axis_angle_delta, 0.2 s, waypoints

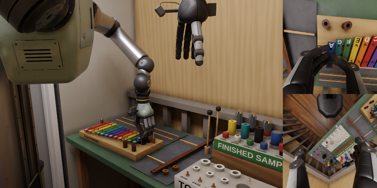R 410 -33 466, 0 0 -100, 0 100 0, 126, tips 0 -75 145, 23 74 147, 0 74 147, -23 74 147. L 294 385 84, 0 -1 -100, -70 72 0, 3, tips 0 11 145, 23 -10 147, 0 -10 147, -23 -10 147. Base. Camera 251 -706 531, 3 97 -24, 100 -4 -3

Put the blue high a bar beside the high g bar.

right position: 0.0 0.0 0.0; rotation: 0.68 -0.71 0.18 0.1
left position: 0.0 0.0 -0.7; gripper: 0.0; thumb: 0.0 -1.0 -0.4; index: 0.0 0.5 -0.2; middle: 0.0 0.5 -0.2; ring: 0.0 0.6 -0.2
base: 0.0 0.0 0.0
